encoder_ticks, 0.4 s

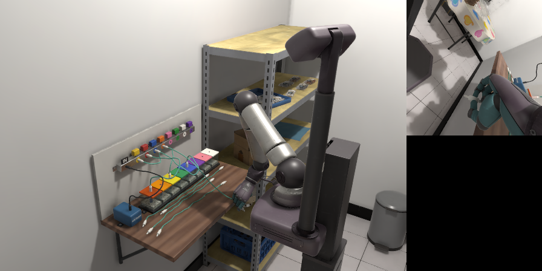R joints 26 58 -23 116 -111 -62 -28, 336 -132 832, 31 3 -95, -11 99 0, 0, tips 18 35 106, 19 55 108, 6 44 63, -10 41 57, -22 41 51. Torso joints 760. Base. Camera -328 1153 1854, 51 -76 -41, -83 -56 0
2339,2709,1784,3366,788,1345,1726,0,18,35,106,19,55,108,6,44,63,-10,41,57,-22,41,51,760,0,0,2048

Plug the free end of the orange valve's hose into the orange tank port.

2305,2586,1824,3424,860,1336,1727,0,20,50,98,22,41,99,6,45,62,-11,42,57,-22,42,50,760,0,0,2048
